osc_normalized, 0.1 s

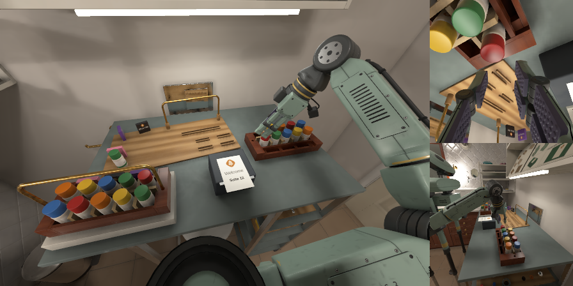R 609 -233 120, 19 38 -90, -90 44 -1, 33. Base. Head -8 43. Camera 238 -11 419, 72 -10 -68, -13 -99 0

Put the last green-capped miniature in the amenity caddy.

[-0.006, 0.139, -0.002, -0.020, 0.025, -0.037, 0.35, 0.000, 0.000, 0.000, 0.000, 0.000]
